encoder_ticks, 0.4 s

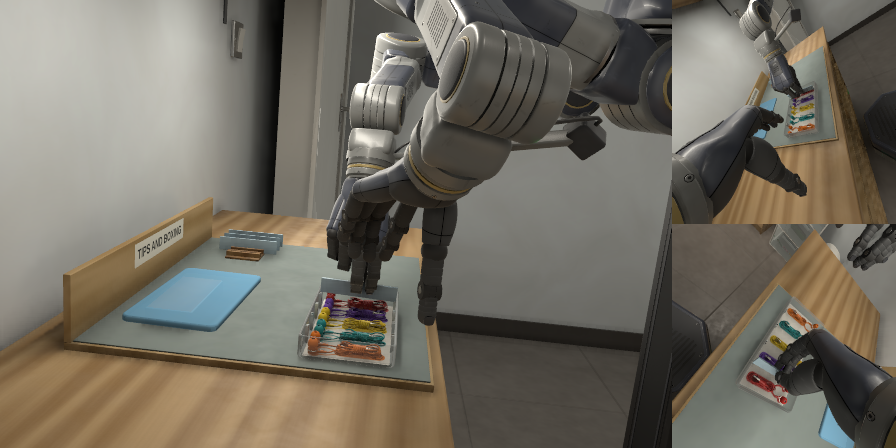R joints -6 94 -105 79 97 -55 -8, 394 141 61, 5 -29 -96, 1 96 -29, 0, tips 15 40 124, 23 53 125, 5 53 125, -10 43 56, -22 42 51. L joints 15 108 113 91 -96 -115 -164, 349 394 145, 8 -18 -98, -40 89 -20, 96, tips 15 12 123, 21 -106 124, 4 -106 125, -13 -107 122, -28 -104 102. Torso joints 505. Base. Camera 359 977 313, 9 -97 -21, -99 -11 8
1985,3114,848,2942,3151,1422,1955,0,15,40,124,23,53,125,5,53,125,-10,43,56,-22,42,51,2224,3272,3330,3079,956,737,179,96,15,12,123,21,-106,124,4,-106,125,-13,-107,122,-28,-104,102,505,0,0,2048

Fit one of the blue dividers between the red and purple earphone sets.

1982,3100,855,2921,3167,1413,1932,0,16,54,119,21,45,121,5,47,121,-10,43,56,-21,42,51,2224,3272,3330,3078,956,737,179,96,15,12,123,21,-106,124,4,-106,125,-13,-107,122,-28,-104,102,505,0,0,2048
